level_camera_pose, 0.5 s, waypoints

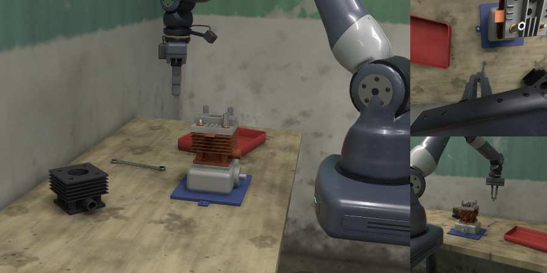R -64 271 1365, 0 100 -1, 1 -1 -100, 11. Base. Camera 1238, 1 27 96, 100 -3 0
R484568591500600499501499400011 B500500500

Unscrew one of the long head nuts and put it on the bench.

R479598603499600500460500408000
